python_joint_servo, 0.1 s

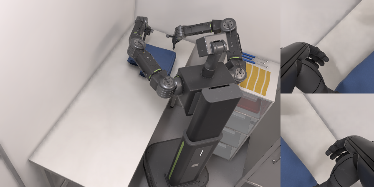R joints 114 16 -122 93 77 -67 102, 579 -54 956, -5 3 -100, 93 -36 -5, 64, tips 12 1 104, 18 78 105, 3 78 105, -11 78 102, -23 78 91. L joints 97 21 -105 51 112 -51 -16, 696 114 957, -4 4 -100, -75 66 6, 65, tips 12 -1 104, 17 -78 105, 4 -78 105, -10 -78 102, -23 -79 90. Torso joints 679. Base. Camera -806 708 2268, 59 -24 -77, -27 -96 9
right.servo_j([1.993, 0.282, -2.132, 1.632, 1.338, -1.177, 1.780])
right.gripper.move(0.064)
right.move_thumb(0.012, 0.001, 0.104)
right.move_index(0.018, 0.078, 0.105)
right.move_middle(0.003, 0.078, 0.105)
right.move_ring(-0.011, 0.078, 0.102)
right.move_little(-0.023, 0.078, 0.091)
left.servo_j([1.685, 0.365, -1.837, 0.889, 1.953, -0.890, -0.285])
left.gripper.move(0.065)
left.move_thumb(0.012, -0.001, 0.104)
left.move_index(0.017, -0.078, 0.105)
left.move_middle(0.004, -0.078, 0.105)
left.move_ring(-0.010, -0.078, 0.102)
left.move_little(-0.023, -0.079, 0.090)
torso.move(0.679)
base.move(0.000, 0.000, 0.000)

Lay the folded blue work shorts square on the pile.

right.servo_j([2.050, 0.327, -2.111, 1.743, 1.322, -1.168, 1.730])
right.move_middle(0.004, 0.077, 0.105)
right.move_ring(-0.011, 0.078, 0.103)
right.move_little(-0.023, 0.079, 0.090)
left.servo_j([1.734, 0.469, -1.836, 1.026, 1.935, -0.887, -0.246])
left.move_thumb(0.013, -0.001, 0.104)
left.move_middle(0.004, -0.078, 0.106)
